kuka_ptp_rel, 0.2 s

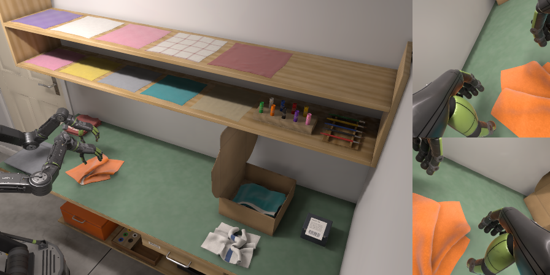R joints 76 12 -79 87 38 -78 64, 567 44 147, 8 0 -100, 98 18 8, 60, tips 15 10 124, 21 85 126, 4 84 125, -12 85 121, -28 87 109. L joints 37 22 -13 102 25 -90 12, 572 228 153, 9 -3 -100, -99 12 -9, 59, tips 15 -10 124, 21 -84 125, 4 -84 125, -13 -84 122, -28 -87 109. Torso joints 442. Base. Camera 656 -1605 1384, 27 77 -58, 94 -33 0

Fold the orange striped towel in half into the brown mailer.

R: PTP_REL {A1 -0.19, A2 0.49, A3 0.14, A4 -0.41, A5 0.28, A6 0.76, A7 -0.54}
R: GRIP(59.7)
L: PTP_REL {A1 0.57, A2 -0.51, A3 -0.67, A4 -0.87, A5 -0.56, A6 0.12, A7 0.10}
L: GRIP(59.4)
SET_base({forward 11.8, left -13.0, turn_left 0.02})
